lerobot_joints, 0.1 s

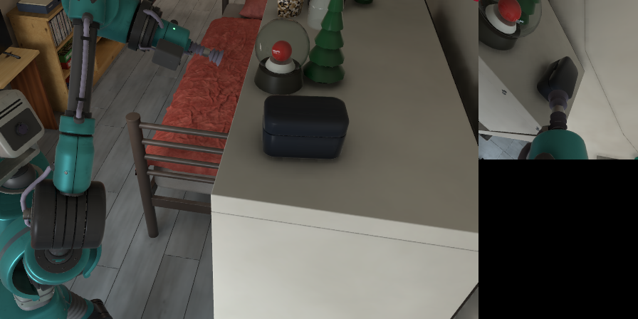R joints 6 145 68 63 -103 103 -33, 325 -310 1585, 73 -57 -37, 7 -48 87, 40. Torso joints 479. Camera 20 -769 1901, 44 58 -68, 81 -58 3
{"j1.pos": 5.9, "j2.pos": 145.0, "j3.pos": 67.7, "j4.pos": 63.2, "j5.pos": -102.6, "j6.pos": 103.0, "j7.pos": -32.7, "grip.pos": 100, "t1.pos": 478.5}

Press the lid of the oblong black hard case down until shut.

{"done": true}
